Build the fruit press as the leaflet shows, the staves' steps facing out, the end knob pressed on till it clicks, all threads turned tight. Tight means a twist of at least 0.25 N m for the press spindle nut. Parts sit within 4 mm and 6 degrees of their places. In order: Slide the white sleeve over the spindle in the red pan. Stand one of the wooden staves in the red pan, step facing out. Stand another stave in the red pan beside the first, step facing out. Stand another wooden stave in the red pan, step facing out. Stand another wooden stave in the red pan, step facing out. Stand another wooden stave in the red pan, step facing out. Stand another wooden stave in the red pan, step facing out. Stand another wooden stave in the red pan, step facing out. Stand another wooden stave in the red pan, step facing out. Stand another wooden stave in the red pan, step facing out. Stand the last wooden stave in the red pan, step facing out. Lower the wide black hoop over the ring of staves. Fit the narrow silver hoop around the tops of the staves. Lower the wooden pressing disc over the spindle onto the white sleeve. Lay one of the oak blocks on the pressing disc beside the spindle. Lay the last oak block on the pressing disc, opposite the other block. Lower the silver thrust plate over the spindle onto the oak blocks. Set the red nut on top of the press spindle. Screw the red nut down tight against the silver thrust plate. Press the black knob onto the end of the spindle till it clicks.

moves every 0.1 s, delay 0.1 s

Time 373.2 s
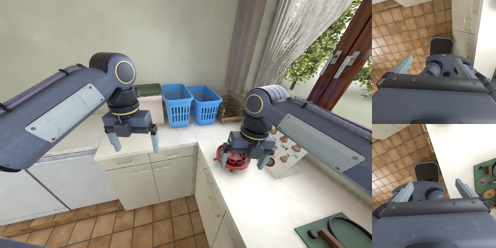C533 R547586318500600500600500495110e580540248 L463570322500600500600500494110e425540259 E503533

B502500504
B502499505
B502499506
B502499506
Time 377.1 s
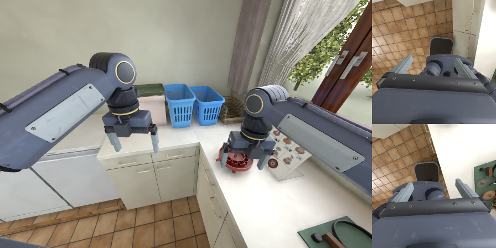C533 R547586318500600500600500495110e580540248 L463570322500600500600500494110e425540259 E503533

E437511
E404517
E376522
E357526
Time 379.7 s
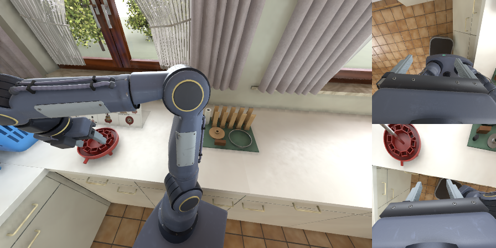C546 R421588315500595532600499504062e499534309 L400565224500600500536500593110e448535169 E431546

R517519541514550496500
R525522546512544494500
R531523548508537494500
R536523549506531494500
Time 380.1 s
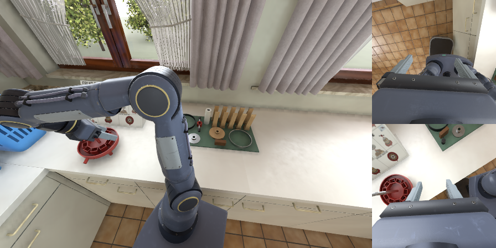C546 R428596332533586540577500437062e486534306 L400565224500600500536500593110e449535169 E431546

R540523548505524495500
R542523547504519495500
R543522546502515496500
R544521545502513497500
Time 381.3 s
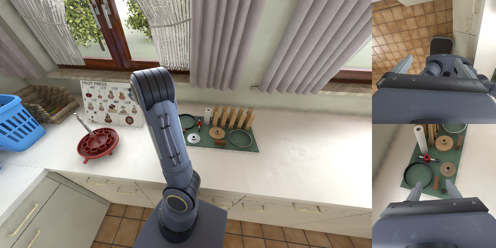C546 R485624389565575514521500402062e481541321 L400565224500600500536500593110e448535168 E431546

R556515533501503499500
R559515531500503500500
R556514527500502500500
R555513524
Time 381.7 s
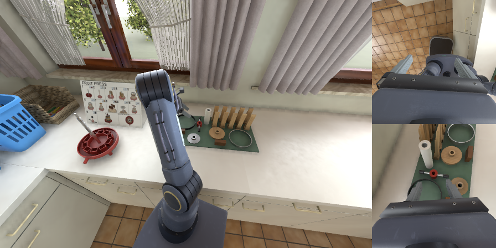C546 R509631402567574510515499401062e480546331 L400565224500600500536500593110e448535168 E431546

R544510517501500500500
R532509509501500500500
R519508504
R511507501
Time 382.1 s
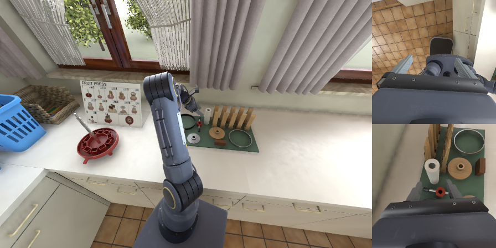C546 R528636410568573509513500401062e482552339 L400565224500600500536500593110e448535168 E431546

R505504500
hold
hold
hold
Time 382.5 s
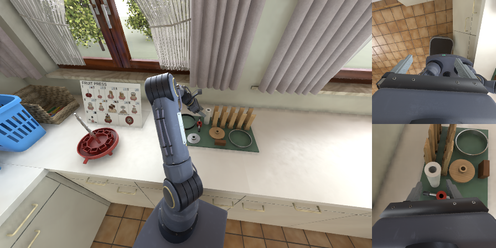C546 R531638411567573509514500401062e482553340 L400565224500600500536500593110e448535168 E431546

hold
hold
R500498498
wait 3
R506505499
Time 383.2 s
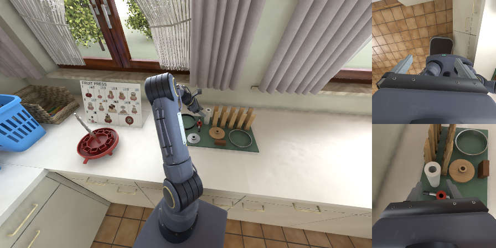C546 R531638411567573509514500401062e482553340 L400565224500600500536500593110e448535168 E431546

R513513500
R519520501
R521522502
R518519501
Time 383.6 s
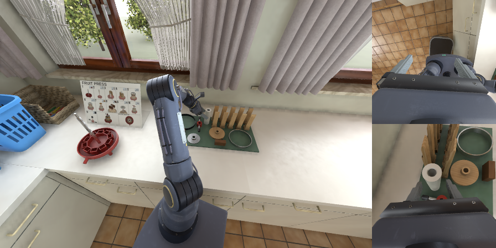C546 R537644411568573509514500401062e482555343 L400565224500600500536500593110e448535168 E431546

R513512500
R506505499
hold
hold
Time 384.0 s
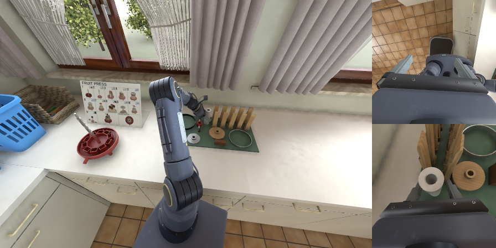C546 R541649412567573509514500401062e483559347 L400565224500600500536500593110e448535168 E431546

R501499499500500500460
R501499499500500500460
R501499499500500500460
R501498498500500500460
R501498498500500500460
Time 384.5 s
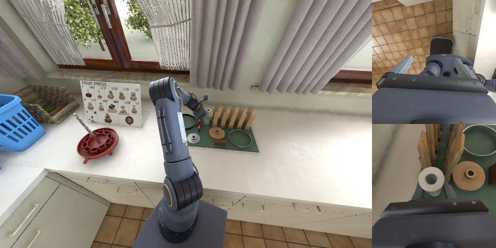C546 R541649412568573509514500401039e483559347 L400565224500600500536500593110e448535168 E431546

R500499499501500500490
R500499499501500500490
R501499499500500500490
hold
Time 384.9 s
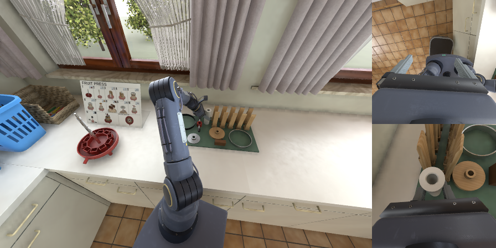C546 R541649412568573510514500401039e483559347 L400565224500600500536500593110e448535168 E431546

hold
hold
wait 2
R500490499
R498479498
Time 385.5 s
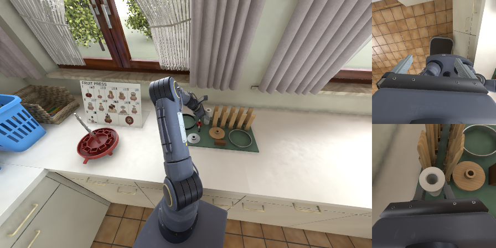C546 R541649412567573509514500401039e483559347 L400565224500600500536500593110e448535168 E431546

R488466496
R475458493500499500500
R459457490500497500500
R448460488500496500500
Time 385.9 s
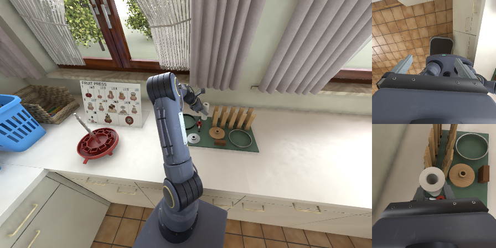C546 R534635410567573510515500401039e484552340 L400565223500600500536500593110e448535168 E431546

R440465487500495499500
R438470486500494499500
R436474485500492500500
R436476484500491500500
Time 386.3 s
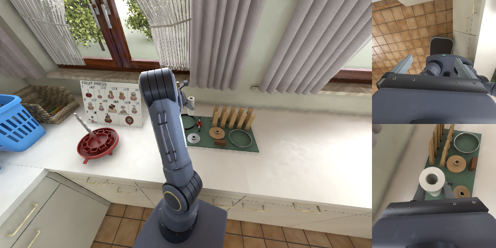C546 R508621405566573517524500403039e483544328 L400565224500600500536500593110e448535168 E431546

R435477483500488500500
R434478483500485500500
R435478481500483500500e500495488
R435478481500481500500e498496490
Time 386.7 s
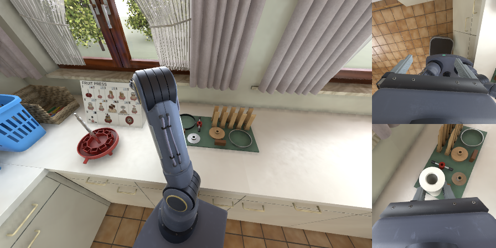C546 R480611399562573529542500409039e482540320 L400565224500600500536500593110e448535168 E431546

R435477480500479500500e496496490
R437478480500479500500
R434476479500477500500
R436476479500476500500
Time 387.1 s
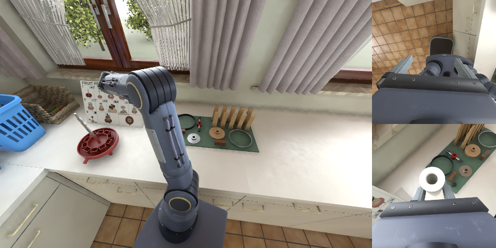C546 R452602391550573547568500427039e481538315 L400565224500600500536500593110e448535168 E431546

R436476479500475500500
R437476479500475500500
R435475478500474500500
R436475478500473500500
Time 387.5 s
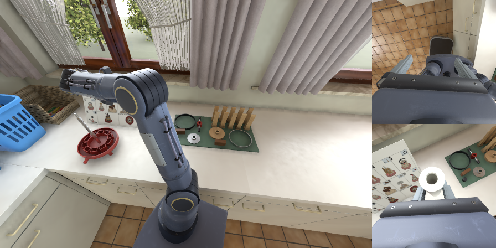C546 R424592382530573561590500456039e477538312 L400565224500600500536500593110e449535168 E431546

R435474478500472500500
R436475479500472500500
R435475478500471501500
R435476477500470501500
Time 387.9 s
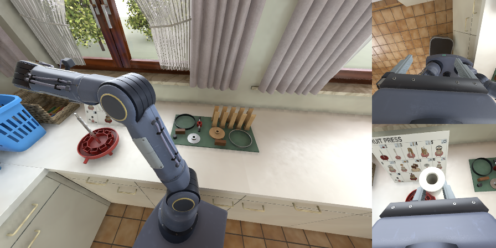C546 R396581373503573568600499496039e470539309 L400565224500600500536500593110e449535168 E431546

R442479479501472501500
R451484483501475500500
R467492489500483500500
R483500494500491501500
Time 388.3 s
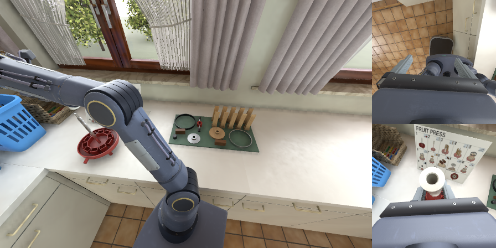C546 R372573364477573564594499534039e462542308 L400565224500600500536500593110e449535168 E431546

R496505498500496501500
R501506500
hold
R501501500
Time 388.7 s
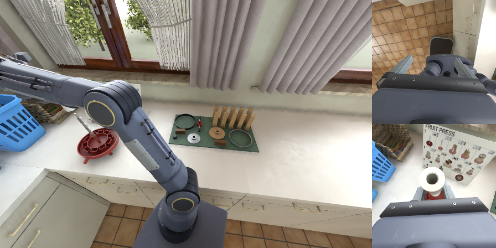C546 R370576364473573563592500539039e461543309 L401565224500600500536500593110e449535168 E431546

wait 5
R502499500
hold
hold
R502499499
hold
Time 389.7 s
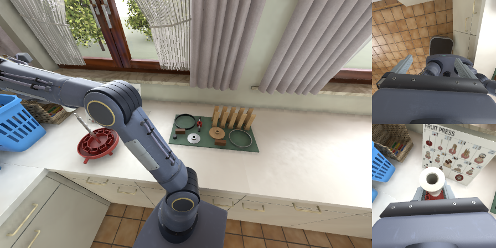C546 R370576364474573563592500539039e461543309 L400565224500600500536500593110e449535168 E431546

R501500499
R501505499
R502510498
R502510499
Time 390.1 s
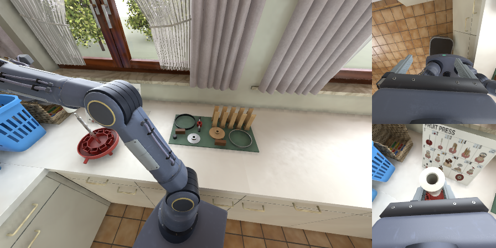C546 R370578364474573563592500539039e461543309 L400565224500600500536500593110e449535168 E431546

R502509499
R501510500
R501512499
R501519499
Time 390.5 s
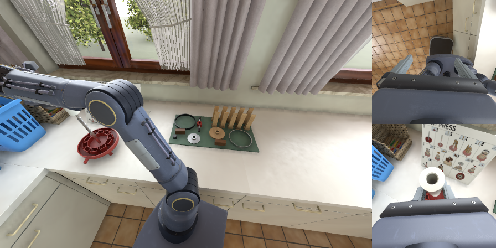C546 R370582363474573563592500539039e462543309 L400565224500600500536500593110e449535168 E431546

R502527499
R502536500
R501543500
R501545500
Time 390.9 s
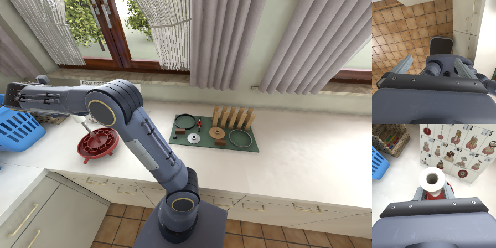C546 R370596364474573563592500539039e462543309 L400565224500600500536500593110e449535168 E431546

R501546499
R501546500
R501547500
R502545500e485510502
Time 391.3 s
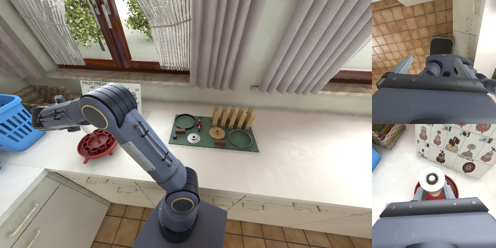C546 R370616363474573563592500539039e457545309 L400565224500600500536500593110e449535168 E431546

R501545500
R501539499
R501532499
R502523500
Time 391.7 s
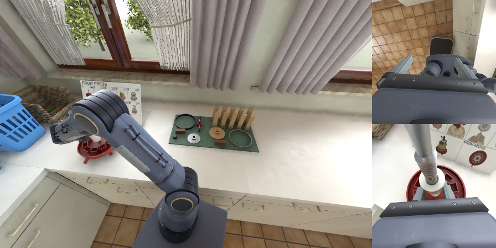C546 R370635363474573563592500539039e450550309 L400565224500600500536500593110e449535168 E431546

R502514500
R501505499
R501501499
hold
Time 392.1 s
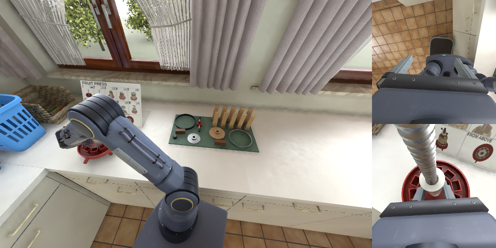C546 R370640363474573563592500539039e447552308 L401565224500600500536500593110e449535168 E431546

hold
R501499500500500500517
hold
hold
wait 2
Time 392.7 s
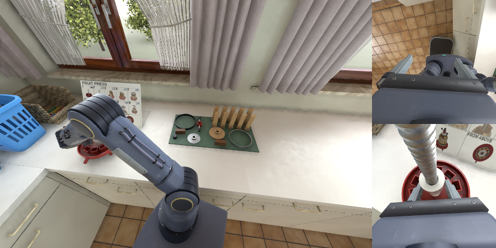C546 R370640363474573563592500539056e447552308 L400565224500600500536500593110e449535168 E431546

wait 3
R503493494
R506486488500500500486
R510477481
R515472478500501500500
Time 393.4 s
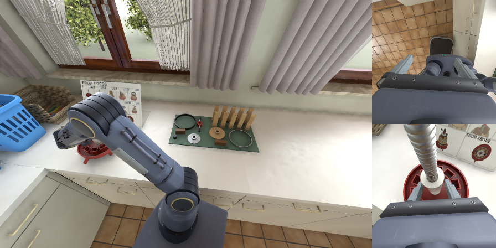C546 R371637361474573563592500539056e449550307 L401565224500600500536500593110e449535168 E431546

R526469480499505500500
R539471489498510499500
R552475502496518499500
R562482513495526499500
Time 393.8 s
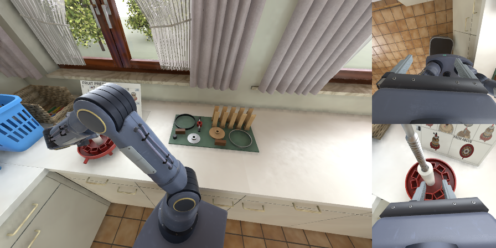C546 R381625354478574564595500532042e461542304 L400565224500600500536500593110e449535169 E431546

R565491523494531499500
R565499528493534499500
R564503531492535500500
R563504532493536501500
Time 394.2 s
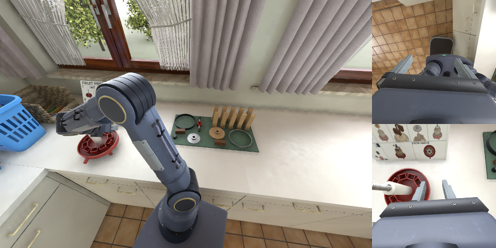C546 R408621362505580560600501490042e471538307 L400565224500600500536500593110e448535169 E431546

R564504532493536503500
R562504529494535503500
R563503528494536504500
R562503527495536505500
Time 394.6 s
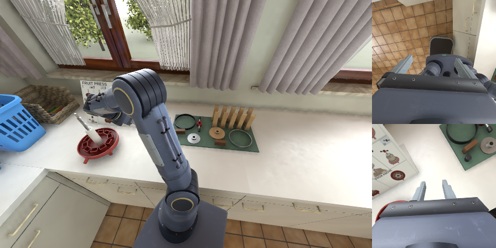C546 R434623375529586542582500442042e476538312 L400565224500600500536500593110e448535168 E431546

R562502526496535505500
R561501525496535506500
R561501524497535507500
R559500522498534507500
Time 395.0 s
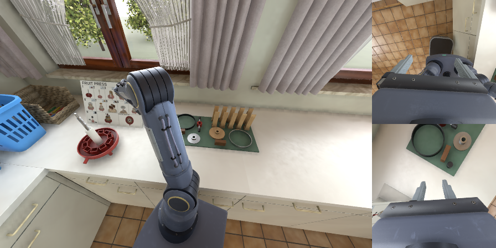C546 R460624386538591517541500409042e481539319 L400565224500600500536500593110e449535168 E431546

R560499522500535507500
R559499521500535507500
R559499521501535507500
R560498521502536507500
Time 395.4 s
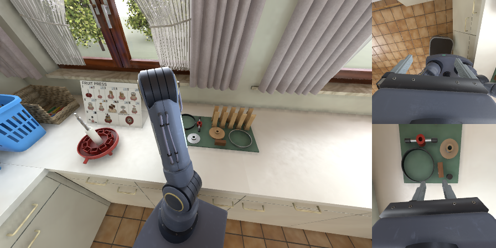C546 R485624396531595497490500400042e483542326 L400565224500600500536500593110e448535168 E431546

R560497521503537506500
R558497520504536506500
R559497520506537506500
R559496519507537505500
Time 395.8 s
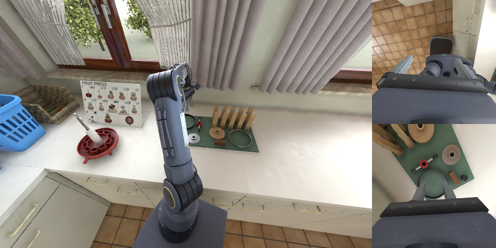C546 R510624405517598487440500420042e486550338 L400565224500600500536500593110e448535168 E431546

R560495518507538504500
R559496518507539504500
R558496517508539503500
R553497515508536501500
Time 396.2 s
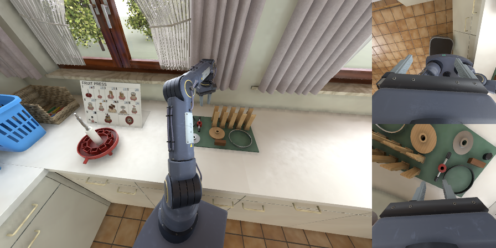C546 R535622414503599491406500466042e497560350 L400565224500600500536500593110e448535168 E431546

R540498511507528500500
R531501508505522499500
R517509504500512503500
R509511501
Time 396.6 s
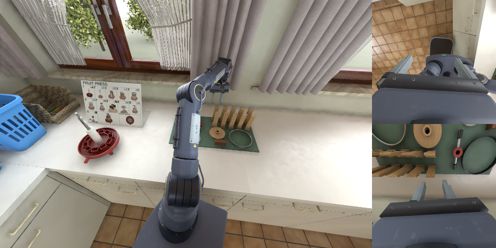C546 R552621420503600503400503505042e507566355 L400566224500600501536499593110e449535169 E431546

R503511499
hold
hold
hold
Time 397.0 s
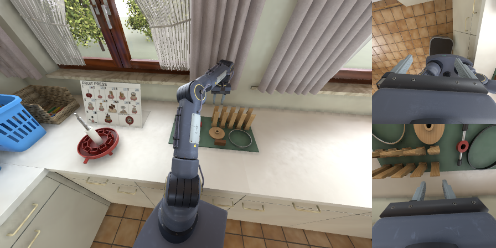C546 R554624421503600505400502509042e507567355 L400565224500600500536500593110e448535169 E431546

R499513497
R498524497
R496535498494501503500
R496539499
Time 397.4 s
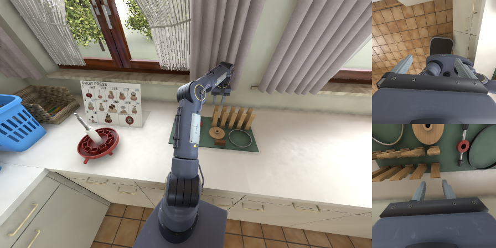C546 R554626420502600506400502510042e507567355 L400566224500600500536500593110e448535169 E431546

R497533498
R498526498
R499514498
R498506498493500501460
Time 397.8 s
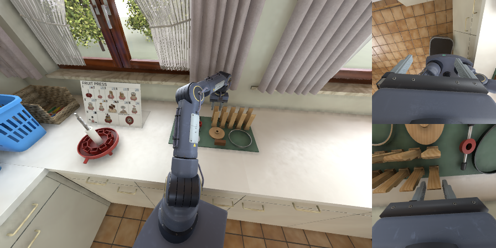C546 R554639421501600506401500510042e505570357 L400565224500600500536500593110e448535169 E431546

R498503498493500501460
R498503498494500501460
R499503498494499501462
hold
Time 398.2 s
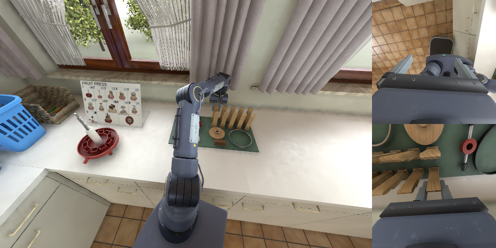C546 R554640420501600505401500511028e505570357 L400565224500600500536500593110e448535169 E431546

hold
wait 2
R498494499
R498484499
R498467499
